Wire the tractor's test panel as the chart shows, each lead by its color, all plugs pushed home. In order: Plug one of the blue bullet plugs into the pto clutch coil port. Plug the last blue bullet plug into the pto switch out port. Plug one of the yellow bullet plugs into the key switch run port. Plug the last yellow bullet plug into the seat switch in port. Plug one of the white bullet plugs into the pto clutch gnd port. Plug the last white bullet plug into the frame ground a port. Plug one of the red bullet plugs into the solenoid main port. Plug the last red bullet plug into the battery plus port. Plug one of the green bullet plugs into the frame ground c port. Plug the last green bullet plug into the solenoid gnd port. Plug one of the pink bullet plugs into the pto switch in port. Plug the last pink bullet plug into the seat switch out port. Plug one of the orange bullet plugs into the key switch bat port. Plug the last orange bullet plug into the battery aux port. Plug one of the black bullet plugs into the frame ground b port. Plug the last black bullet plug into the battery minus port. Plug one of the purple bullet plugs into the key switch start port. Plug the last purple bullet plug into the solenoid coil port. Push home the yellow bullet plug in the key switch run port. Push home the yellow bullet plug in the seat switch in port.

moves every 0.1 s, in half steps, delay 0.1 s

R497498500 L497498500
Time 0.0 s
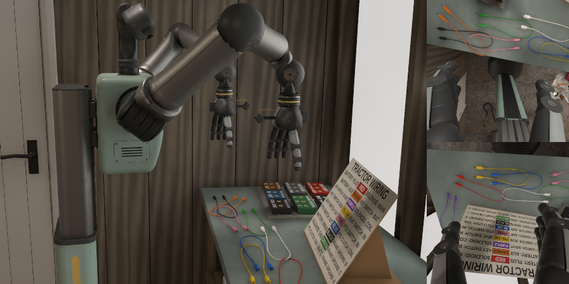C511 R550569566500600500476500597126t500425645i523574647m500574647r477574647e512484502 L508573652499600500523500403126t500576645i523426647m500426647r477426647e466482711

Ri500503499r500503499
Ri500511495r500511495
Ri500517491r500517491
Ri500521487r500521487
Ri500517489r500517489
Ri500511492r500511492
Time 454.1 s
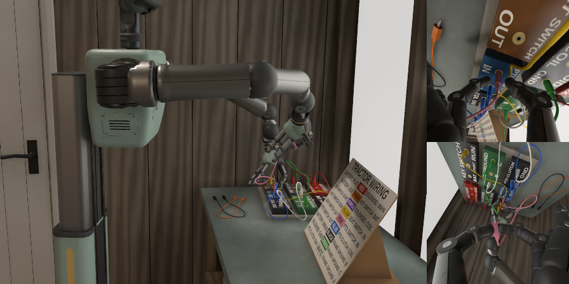C511 R572579656503576564408527472005t500485629i523591638m500508631r477591638e526514547 L562633713505594466596505528022t500521645i523398629m500481647r477400632e493524730

L494436512499502498500
L491404516498506497500i500500501
L491388511497512495500r500496496
L495392493495528489500i500499500
L503408473490544482500
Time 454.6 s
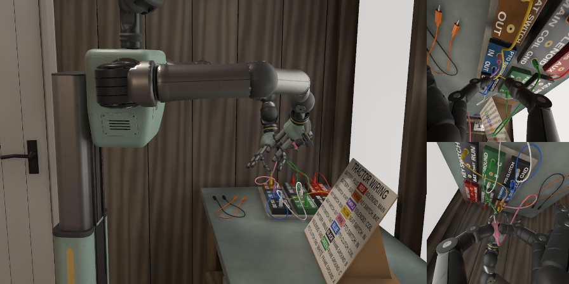C511 R572579656503576564408527472005t500485629i523591638m500508631r477591638e526514547 L562609716507593463598500517021t500520645i523397629m500481647r477400632e486516734

L510426459488554479500
L513438452487556475500
L512444448487556470500e512476489
L511450449485554469500
L511450449484554467500
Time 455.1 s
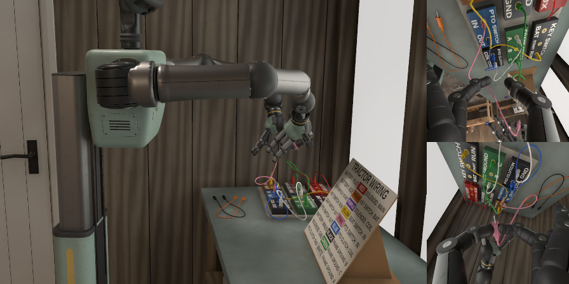C511 R572579656503576564408527472005t500485629i523591638m500508631r477591638e526515547 L565592704506586449591475468021t500520645i523398630m500481647r477400631e487510733

L510452452486554466500
L511450453486552463500
L512452450485552461500
L511450449486550459500
L511448449486548459500
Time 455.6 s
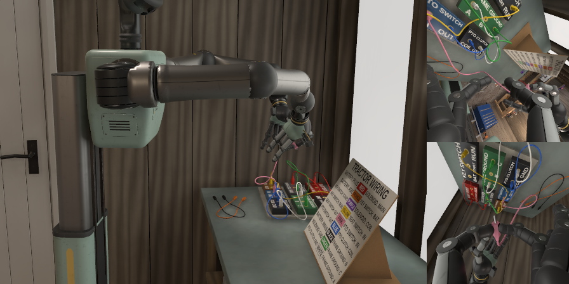C511 R572579656503576564408527472005t500485629i523591638m500508631r477591638e526515547 L569579690505576435552442437021t500520645i523398630m500481647r477400631e488506732

L510446444486546459500
L509448440486542459500
L498460431487538460500
L485480425489532464500
L473500436492518479500
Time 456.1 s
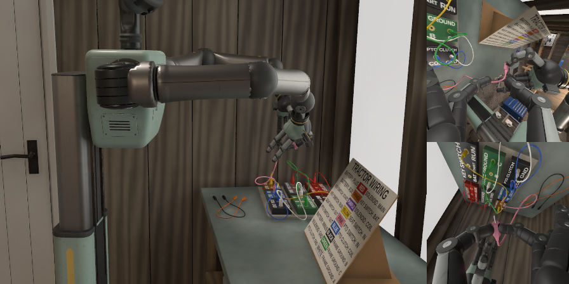C511 R572579656503576564408527472005t500485629i523591638m500508631r477591638e526515547 L570568673505565424501424435021t500520645i523398630m500481647r477400631e487506732

L469516458497504492500
L478514479499500498500
hold
hold
hold
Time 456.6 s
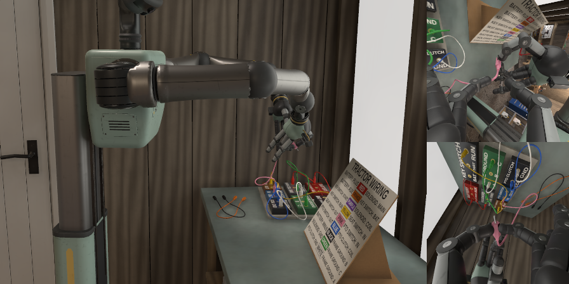C511 R572579656503576564408527472005t500485629i523591638m500508631r477591638e526515547 L566571668505564423497423436021t500520645i523398630m500481647r477400631e484508734

hold
hold
L501506492
L507514483500502500500
L511522473500504497500
L514526468500504497500
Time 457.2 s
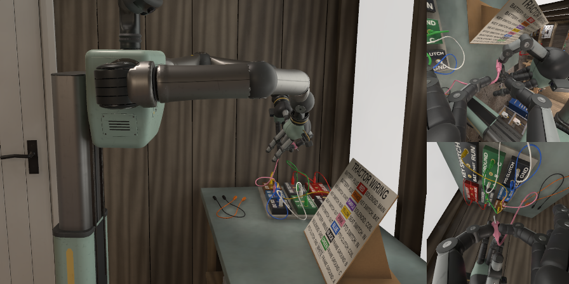C511 R572579656503576564408527472005t500485629i523591638m500508631r477591638e526515547 L568573665504564423496423436021t500520645i523398630m500481647r477400631e487509733

L511520473
L506512481
L500504490
hold
hold
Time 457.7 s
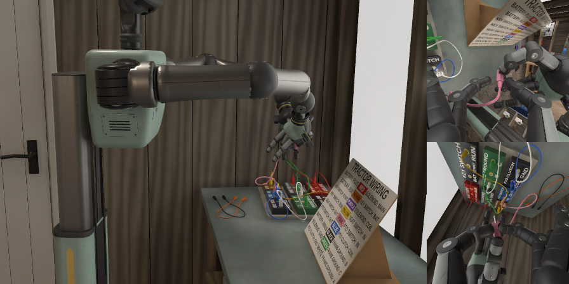C511 R572579656503576564408527472005t500485629i523591638m500508631r477591638e526515547 L570577661504564423495423436021t500520645i523398630m500481647r477400631e491510731

hold
L499496498t500498500i500499499m500502500r500497498
L502494499t500495500m500505500
hold
Lt500495500m500505500
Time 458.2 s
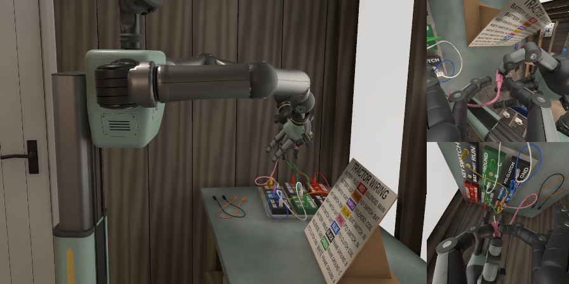C511 R572579656503576564408527472005t500485629i523591638m500508631r477591638e526515547 L571577661504564423495423436016t500518645i523399630m500484647r477398630e491510731

Lt500495500m500505500
Lt500499500m500505500
Lt500501500m500505500
Lt500494498i500499499m500508497
Lt500483492i500502501m500523487r500505504
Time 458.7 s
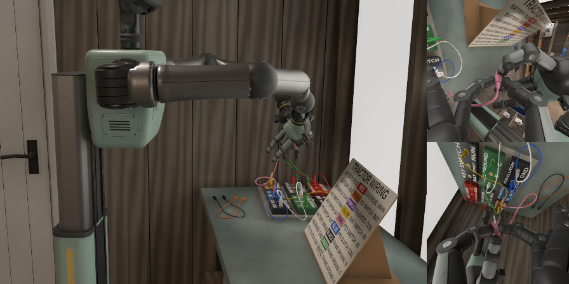C511 R572579656503576564408527472005t500485629i523591638m500508631r477591638e526515547 L571577661504564423495423436008t500515645i523399631m500490647r477398629e491510731

L496498498t500473485i500505504m500535476r500506505
Lt500471483i500507505m500538473r500506505
Lt500472484i500505504r500506505
Rt500501499m500497498 Lt500473485i500503502r500506505
Rm500499500 Li500501501r500507505
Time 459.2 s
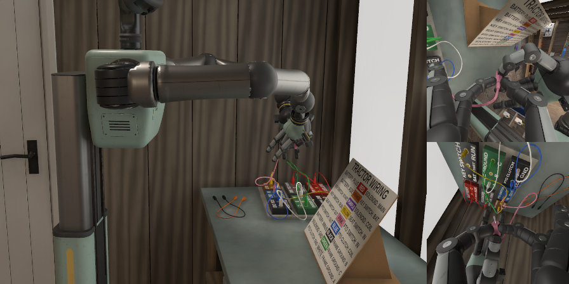C511 R572579656503576564408527472005t500485629i523591638m500508631r477591638e526515547 L570577661504564423495423436004t500513644i523409639m500491646r477406636e491510731

Rt500499500m500501500 Li500501501r500507504
Li500502501r500505504
Rt500499500m500501500 Lr500506504
Rt500498500m500502500 Lr500506504
Rt500496500i500501499m500504500r500501499 Lr500503501
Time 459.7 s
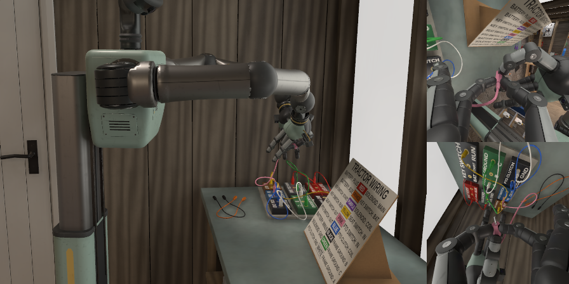C511 R572579656503576564408527472007t500484629i523591638m500509631r477591638e526515547 L570577661504564423495423436004t500513644i523415642m500491646r477414642e491510731

Rt500494500i500506496m500509500r500506496
Ri500509494m500509500r500509494 Li500495497r500500499
Rt500497500i500508494r500508494 Lr500503502
Rt500500499i500505496r500505496 Lr500505503
Ri500503497r500504497
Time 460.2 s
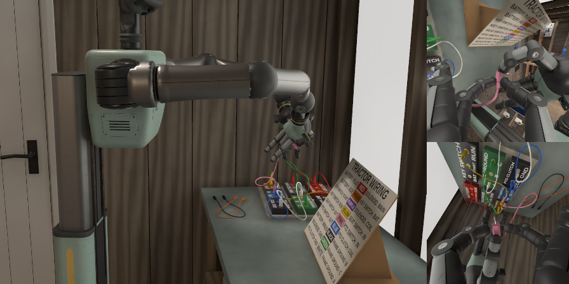C511 R572579656503576564408527472022t500479629i523600632m500519631r477599632e526515547 L570577661504564423495423436004t500513644i523413641m500491646r477417643e491510731

R498496494t500501500 Lr500501500
R502490472e502488482
R507484444499500498500i500501499 Lr500500499
R509482411496502498500 Lr500502501
R507482391493504497500 L497498500
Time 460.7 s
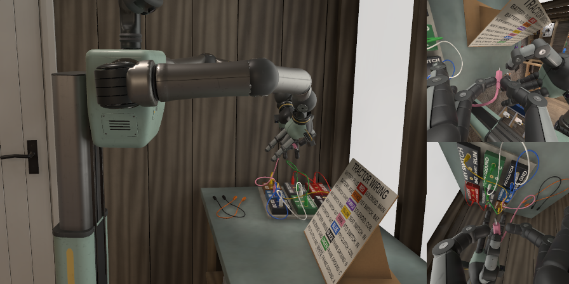C511 R573577648504577564408528472022t500480629i523602629m500519631r477602629e526511537 L571577661504564423495423436004t500513644i523412640m500491646r477421644e491510731

R502486384487504495500 L501496519502492506500
R494492387482506491500 L505496545504482517500
R492494394476510490500 L508498568507472527500
R492496394473510489500 L510498578508462536500
R491496396473510489500 L508500578509456540500
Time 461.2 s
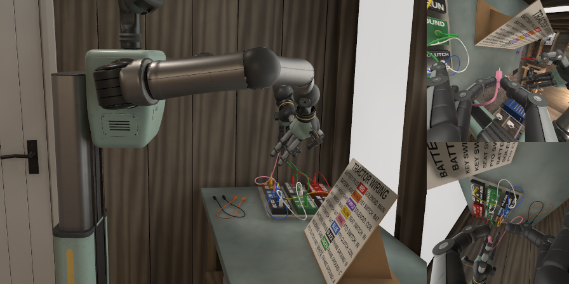C511 R574574618514585550408530474022t500480629i523602629m500519631r477602629e522503517 L573577672506567426516426434004t500513644i523412640m500491646r477422645e490509731

R492498394473512489500 L504504573511454541500
R491498392472512488500e479464463 L501510568510452539500
R492496394474510487500e479466466 L495514562510450539500
R490496395475510488500e477468467 L488520560507446539500
R490498395475512488500e478476469 L486522556506446537500
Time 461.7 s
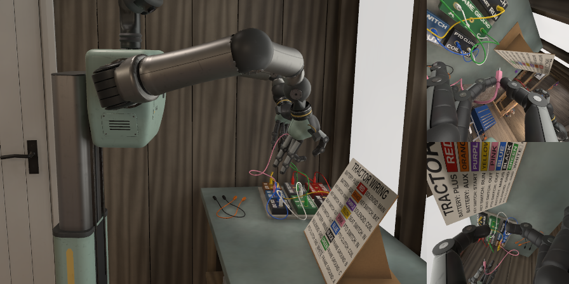C511 R572574586529593524409535476022t500480629i523602629m500519631r477602629e516494505 L573581694511577437573451453004t500512644i523412640m500491646r477422645e489509732

R491498392476510490500 L483528556508444536500
R492498394480508492500 L483528553507444534500
R494500414487506495500 L479530551506442533500
R495500440491504497500 L481530550507442531500e487504506
R497498471 L481530553506442530500
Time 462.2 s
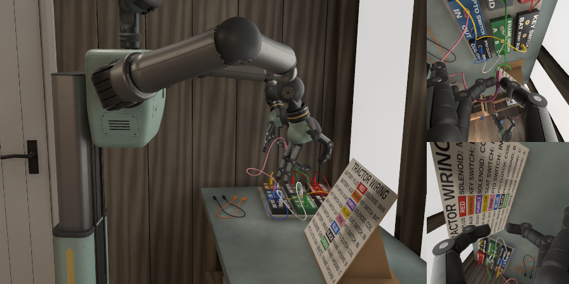C511 R571574562537593508410537476022t500480629i523602629m500519631r477602629e509492494 L569589708515584448597478494004t500512644i523412640m500491646r477422645e483512735

R497498492 L481530557504440527500
L478536559503440525500
L480538555503442522500
L481548553503442522500
L483560546503446518500
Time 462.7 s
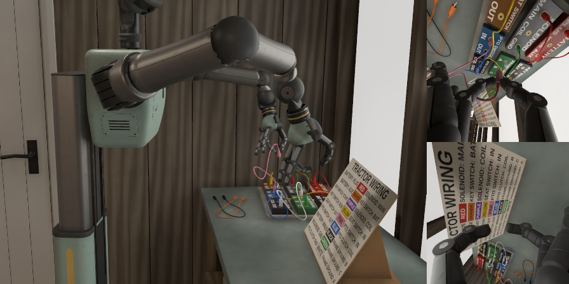C511 R571574561537593506410537476022t500480629i523602629m500519631r477602629e509492494 L565599724519590461588501547004t500512644i523412640m500491646r477422645e478515738

L487580534502454513500
L491594518501466509500
L495582506501482504500
L497560500501494502500
L498530497
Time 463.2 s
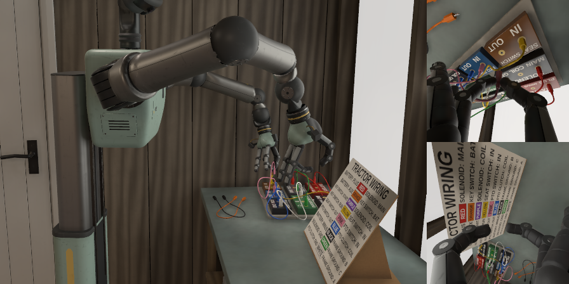C511 R571574561537593506410537476022t500480629i523602629m500519631r477602629e509492494 L563621731521592468569509572004t500512644i523412640m500491646r477422645e480522737

hold
L496496498
hold
hold
L499502498503500500500
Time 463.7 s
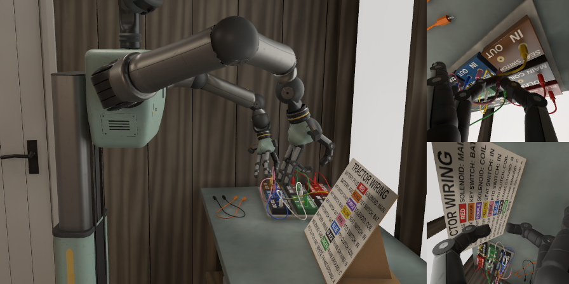C511 R571574560537593506410537476022t500480629i523602629m500519631r477602629e509492494 L563623731522592469569509572004t500512644i523412640m500491646r477422645e480523737

L496508498504500502500
L493514497507500503500
L494516499509500503500
L496512498
L496508498
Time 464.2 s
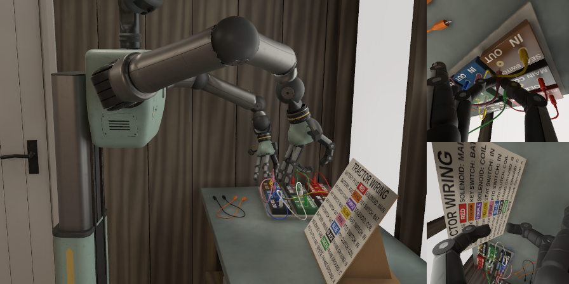C511 R571574560537593506410537476022t500480629i523602629m500519631r477602629e509492494 L562627731519594473569506572004t500512644i523412640m500491646r477422645e481523736

L498506497
L498506497
L498508497e514498495
L499508498
hold
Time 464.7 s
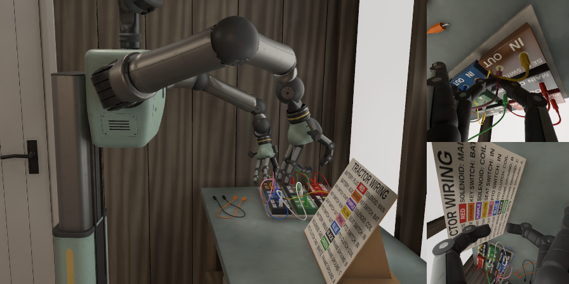C511 R571574560537593506410537476022t500480629i523602629m500519631r477602629e509492494 L562630731519594473569506572004t500512644i523412640m500491646r477422645e483523736

L496502498501500502500
hold
hold
L497508500
L499514498498500501500
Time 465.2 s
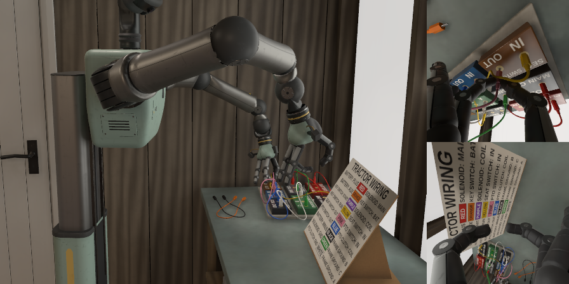C511 R571574560537593506410537476022t500480629i523602629m500519631r477602629e509492494 L562630731519595474569506572004t500512644i523412640m500491646r477422645e483523735

L499518498
L499520498
L498524497
L496526498
hold
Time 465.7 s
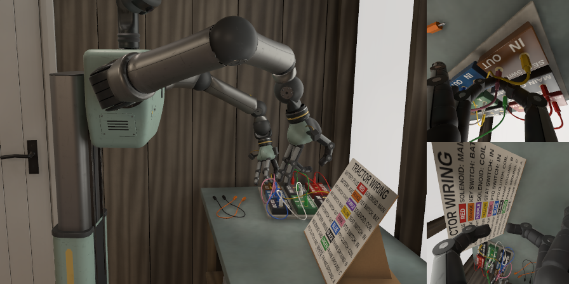C511 R570574560537593506410537476022t500480629i523602629m500519631r477602629e509492494 L562633730519594473569507572004t500511643i523412640m500490646r477422645e485525734

hold
L493500500501500502500
L494490499
hold
L497490500
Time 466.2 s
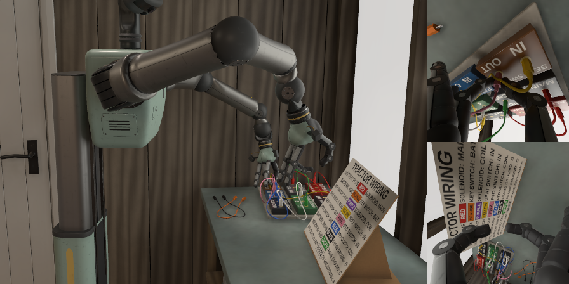C511 R571574561537593506410537476022t500480629i523602629m500519631r477602629e509492494 L562634730518595473569508572004t500512643i523412640m500490646r477422645e485525734

hold
hold
hold
hold
hold
